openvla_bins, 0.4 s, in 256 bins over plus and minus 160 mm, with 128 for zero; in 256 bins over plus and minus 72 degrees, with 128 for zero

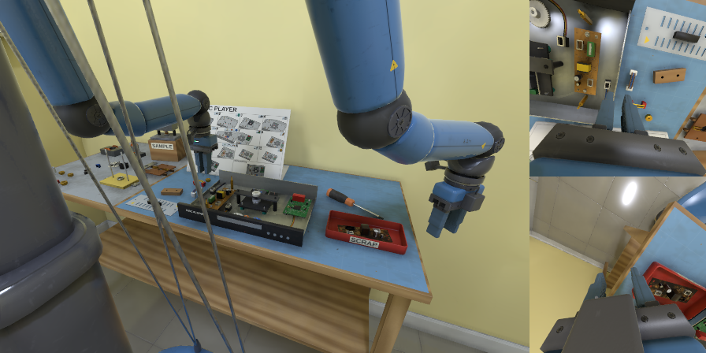R 436 127 592, -1 90 43, -95 13 -29, 46. L -210 -26 841, -1 91 43, -94 -15 31, 18. Base. Camera 436, 1 -90 -43

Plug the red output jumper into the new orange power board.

128 128 128 128 128 128 126 96 136 177 128 128 128 48 128 128 128
